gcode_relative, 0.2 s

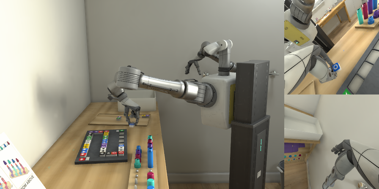R 547 -423 1061, 0 0 -100, 100 0 0, 104, tips 9 -10 133, 25 112 135, 7 113 135, -11 113 131. L 411 386 867, 0 -1 -100, 89 45 0, 11, tips 15 -32 134, 17 -68 135, 7 -48 67, -11 -47 60. Base. Camera -694 1424 1349, 69 -70 -20, -72 -70 -2

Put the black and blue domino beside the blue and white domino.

T1 G91 G1 X-0.1 Y0.3 Z0.2
T2 G91 G1 X-25.5 Y46.4 Z0.2 A0.1 B-0.1 C5.8 S0.0
